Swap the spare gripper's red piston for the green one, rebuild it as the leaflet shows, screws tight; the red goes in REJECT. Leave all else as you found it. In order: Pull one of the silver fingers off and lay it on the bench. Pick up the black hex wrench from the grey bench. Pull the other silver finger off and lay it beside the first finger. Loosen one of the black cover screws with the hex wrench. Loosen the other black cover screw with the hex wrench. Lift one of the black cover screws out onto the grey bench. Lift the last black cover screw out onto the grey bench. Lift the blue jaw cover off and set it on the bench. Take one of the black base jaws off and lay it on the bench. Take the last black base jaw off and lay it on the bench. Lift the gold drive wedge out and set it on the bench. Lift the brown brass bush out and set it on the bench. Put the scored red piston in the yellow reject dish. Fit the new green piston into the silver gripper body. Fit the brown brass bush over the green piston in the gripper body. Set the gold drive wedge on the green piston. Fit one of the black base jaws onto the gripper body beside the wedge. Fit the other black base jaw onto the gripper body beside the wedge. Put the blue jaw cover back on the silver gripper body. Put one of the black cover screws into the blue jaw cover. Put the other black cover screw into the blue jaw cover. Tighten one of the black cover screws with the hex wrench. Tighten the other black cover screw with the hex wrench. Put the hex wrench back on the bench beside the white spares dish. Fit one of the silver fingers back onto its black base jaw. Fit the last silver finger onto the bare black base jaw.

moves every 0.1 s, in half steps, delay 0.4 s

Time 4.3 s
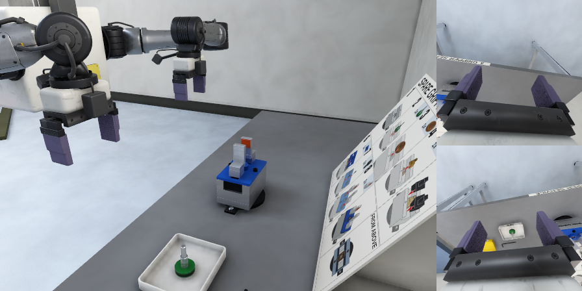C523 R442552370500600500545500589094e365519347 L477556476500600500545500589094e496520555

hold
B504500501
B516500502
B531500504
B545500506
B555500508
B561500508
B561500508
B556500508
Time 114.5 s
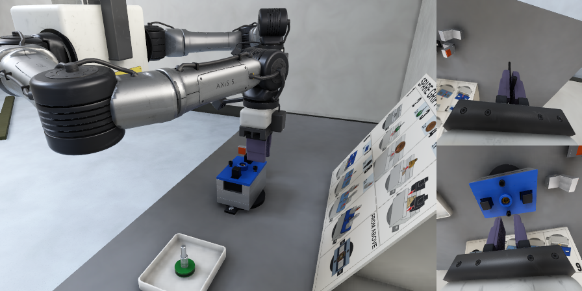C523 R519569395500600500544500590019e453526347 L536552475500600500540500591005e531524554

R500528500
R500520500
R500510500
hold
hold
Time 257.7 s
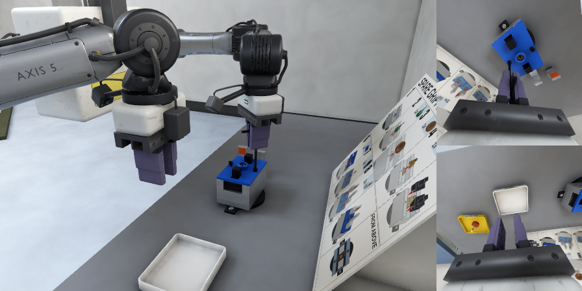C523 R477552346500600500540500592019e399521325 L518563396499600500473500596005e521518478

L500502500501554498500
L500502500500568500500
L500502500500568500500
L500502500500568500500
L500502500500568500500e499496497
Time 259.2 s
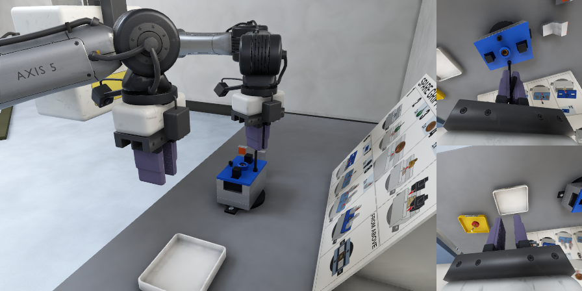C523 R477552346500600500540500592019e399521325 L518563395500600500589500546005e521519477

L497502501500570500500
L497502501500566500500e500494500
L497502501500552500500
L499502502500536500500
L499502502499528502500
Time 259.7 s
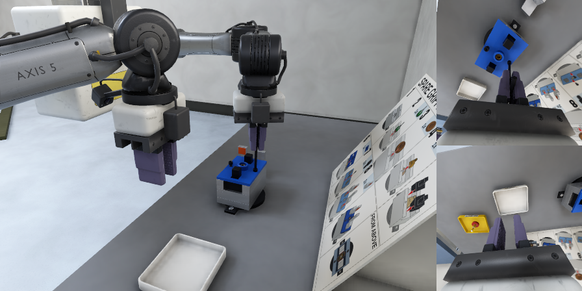C523 R477552346500600500540500592019e399521325 L518563395500600500599500488005e521520477

L499502502499526502500
L500500500500492500500
hold
hold
hold
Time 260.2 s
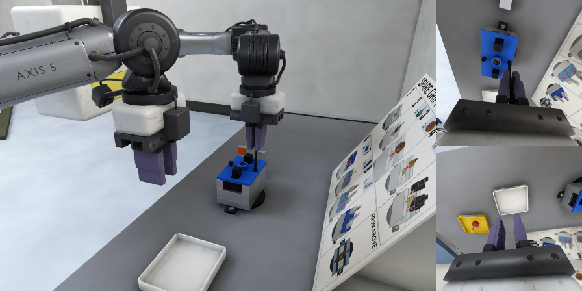C523 R477552346500600500540500592019e399521325 L517563395500600500590500456005e521519477

L500500500
L500500500500498500500
L500498500500494500500
L500498500500492500500
L500496500500492500500
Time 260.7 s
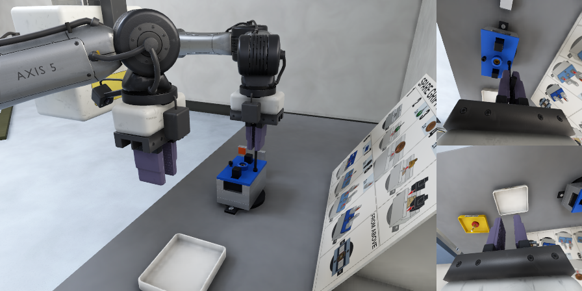C523 R477552346500600500540500592019e399521325 L517563395500600500591500459005e521519477

L500490500
L500476500
L497468501500484500500
L494466503500458500500
L487472506500434500500e501478503
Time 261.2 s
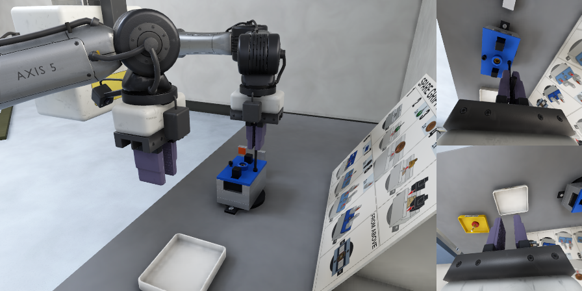C523 R477552346500600500540500592019e399521325 L517562395500600500593500464005e521519477

L486484508500418500500e502478508
L485494510500408500500
L485498510499402502500
L483498509500400500500
L483500509500400500500
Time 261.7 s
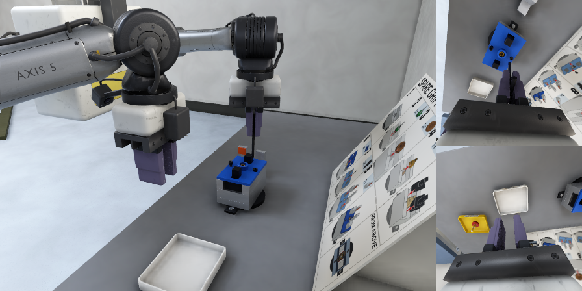C523 R477552346500600500540500592019e399521325 L515555396501600500600499505005e521514478

L483500509500400500500e503492506
L482500510500400500500e504490509
L482500510500402500500e503492506
L483502509500402500500e502492508
L485504510500404500500e502490508
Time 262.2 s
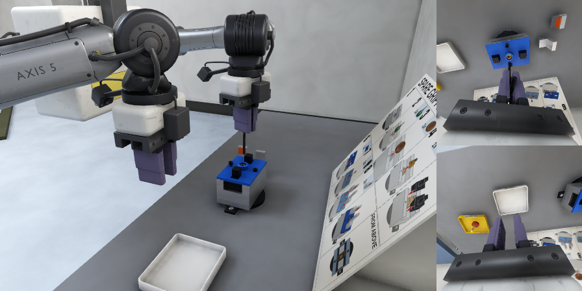C523 R477552346500600500540500592019e399521325 L511555399500600500559500581005e522513480

L486504508498410499500
L486510508500416500500
L487516506499426502500
L490520506499446502500
L496520502500470500500
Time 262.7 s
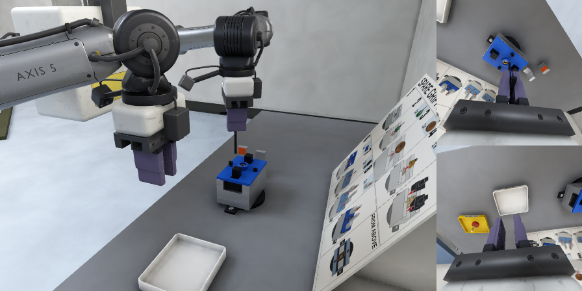C523 R477552346500600500540500592019e399522325 L507555401501600500478500598005e523511481

L499516502500488500500
L500508500500496500500
hold
hold
hold
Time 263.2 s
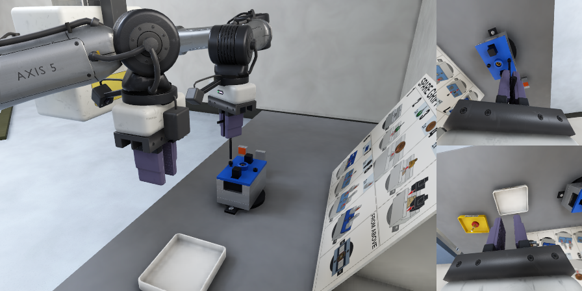C523 R477552346500600500540500592019e399522325 L505560402500600500441500581005e523512482

hold
L500504500
L500510500500498500500
L500514500
L500510500500512500500
L500504500500524500500
L500504500500520500500
hold
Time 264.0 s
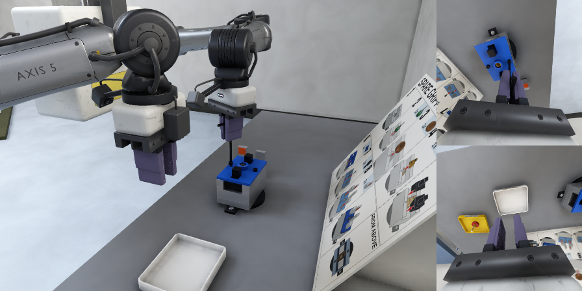C523 R477552346500600500540500592019e399522325 L505561402500600500440500580005e523514482

hold
L498504499500546500500e500500500
L499504497500592500500
L499504497500616500500
L499504497500618500500e500508500
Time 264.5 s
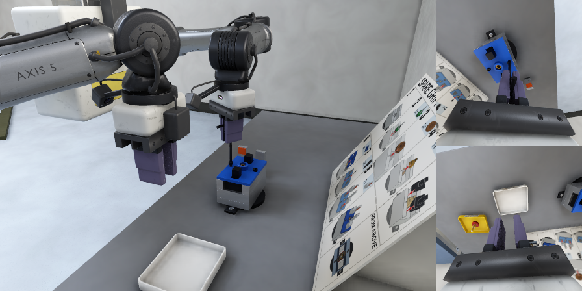C523 R477552346500600500540500592019e399522325 L505562402500600500449500586005e523514482

L499504497500618500500
L499504497500620500500
L498504499500618500500e500504500
L498504499500618500500
L498504499500618500500
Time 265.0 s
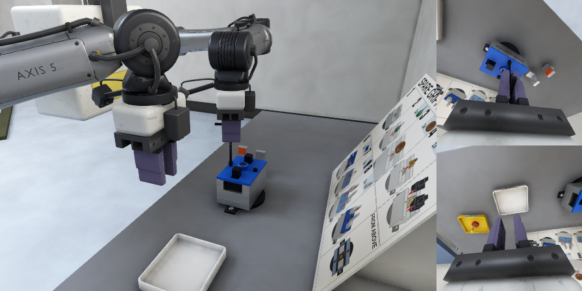C523 R477552346500600500540500592019e399521325 L505562402500600500529500596005e523516481

L497504498500618500500
L497504498500618500500e500506500
L498504499500618500500
L497504501500620500500
L497504501500618500500e501502503
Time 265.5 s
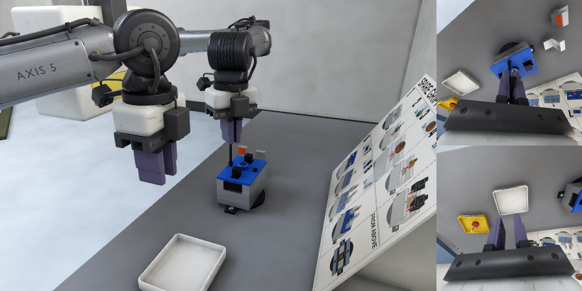C523 R477552346500600500540500592019e399522325 L505562402500600500595500532005e523517481

L497504501499618502500
L497504501499618502500
L497504501500618500500e502504504
L497504501500618500500
L499504502500618500500
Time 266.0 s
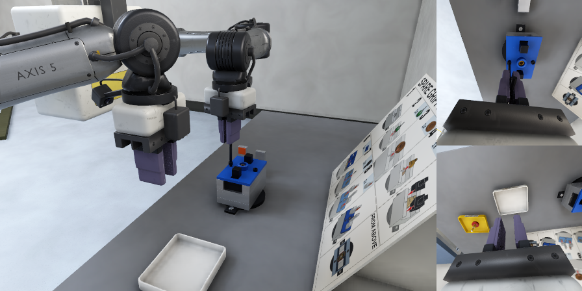C523 R477552346500600500540500592019e399522325 L504562402501600500575500434005e523518481

L499504502502618501500
L499504502500618500500
L499502502500608500500e501500503
L499496502499566502500
L500488500501512503500
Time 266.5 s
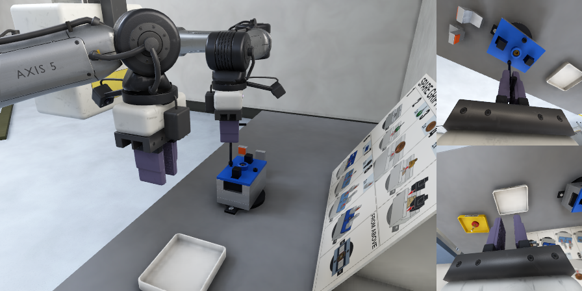C523 R477552346500600500540500592019e399521325 L504562402501600500481500402005e524519481

L498488499499450502500
L498494499500408500500
L500498500500388500500e500492500
L499498497500384500500
L500498496500382500500
